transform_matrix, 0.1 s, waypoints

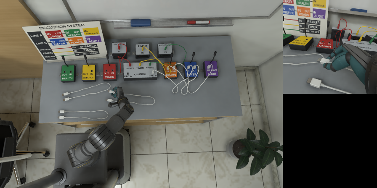R 423 -142 50, 21 60 -77, 96 -28 5, 5, tips 13 27 105, 13 51 106, 6 37 56. Base. Camera 113 -289 1280, 23 -2 -97, -4 -100 2
matrix: 0.190 0.958 0.213 0.423 0.751 -0.282 0.597 -0.142 0.633 0.046 -0.773 0.050; gripper: 0.005; thumb: 0.013 0.027 0.105; index: 0.013 0.051 0.106; middle: 0.006 0.037 0.056
base: 0.000 0.000 0.000

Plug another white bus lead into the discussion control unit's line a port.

matrix: 0.172 0.966 0.192 0.449 0.958 -0.210 0.194 -0.161 0.228 0.151 -0.962 0.099; gripper: 0.000; thumb: 0.013 0.032 0.103; index: 0.013 0.046 0.104
base: 0.000 0.001 0.000
